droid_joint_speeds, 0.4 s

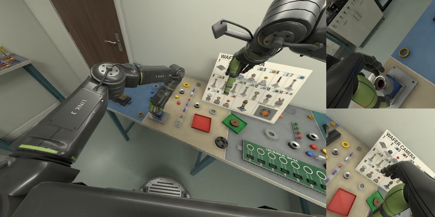R joints 118 48 -91 118 -101 98 -94, 451 -198 305, 0 0 -100, 94 -33 0, 96, tips 15 -12 123, 21 106 124, 4 106 125, -13 107 122, -28 104 102. L joints 91 0 -112 54 -70 110 9, 485 74 69, 0 0 -100, 73 -68 0, 51, tips 15 -14 124, 24 -80 125, 6 -80 126, -10 -40 66, -21 -39 59. Torso joints 434. Base. Head 6 50. Camera 100 5 548, 63 7 -77, 10 -99 0

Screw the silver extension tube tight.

[0.00, 0.01, 0.00, 0.01, 0.00, 0.00, 0.00, 0.00, 0.000, 0.000, 0.000, 0.000, 0.000, 0.000, 0.000, 0.000, 0.000, 0.000, 0.000, 0.000, 0.000, 0.000, 0.000, -0.11, 0.22, 0.21, -0.20, 0.52, -0.20, 1.25, 0.46, 0.000, 0.000, 0.000, 0.000, 0.000, 0.000, 0.000, 0.000, 0.000, 0.000, 0.000, 0.000, 0.000, 0.000, 0.000, 0.001, 0.000, 0.000, 0.000, 0.00, 0.00]
